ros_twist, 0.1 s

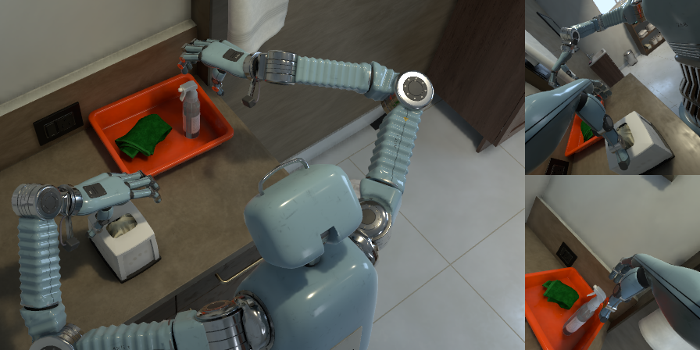R 635 -139 1064, 17 6 -98, 93 33 18, 82, tips 16 40 127, 25 138 127, 7 138 127, -11 139 122, -28 142 106. L 449 197 1007, 0 2 -100, -1 100 2, 108, tips 16 -9 119, 24 -170 118, 7 -171 118, -12 -171 113, -28 -167 91. Camera -252 499 2315, 39 -39 -83, -60 -79 9

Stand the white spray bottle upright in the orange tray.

right_twist: {linear: {x: -0.214, y: -0.017, z: 0.045}, angular: {x: 0.00, y: 0.00, z: 0.00}}
right_gripper: {position: 0.082}
right_thumb: {thumb_x: 0.000, thumb_y: 0.000, thumb_z: 0.000}
right_index: {index_x: 0.000, index_y: 0.000, index_z: 0.000}
right_middle: {middle_x: 0.000, middle_y: 0.000, middle_z: 0.000}
right_ring: {ring_x: 0.000, ring_y: 0.000, ring_z: 0.000}
right_little: {little_x: 0.000, little_y: 0.000, little_z: 0.000}
left_twist: {linear: {x: 0.000, y: 0.000, z: 0.000}, angular: {x: 0.00, y: 0.00, z: 0.00}}
left_gripper: {position: 0.108}
left_thumb: {thumb_x: 0.000, thumb_y: 0.000, thumb_z: 0.000}
left_index: {index_x: 0.000, index_y: 0.000, index_z: 0.000}
left_middle: {middle_x: 0.000, middle_y: 0.000, middle_z: 0.000}
left_ring: {ring_x: 0.000, ring_y: 0.000, ring_z: 0.000}
left_little: {little_x: 0.000, little_y: 0.000, little_z: 0.000}
